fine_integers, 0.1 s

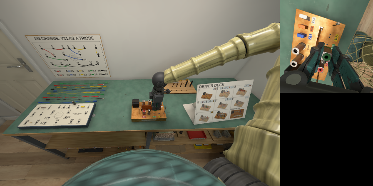R 517 -202 134, 0 -1 -100, -99 16 0, 21. Base. Camera 131 -16 681, 69 -13 -71, -19 -98 0
51670,-20153,13358,20279,-23911,88,2132,0,0,0

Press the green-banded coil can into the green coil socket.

51516,-20013,11826,20312,-23957,51,0,13,3,4
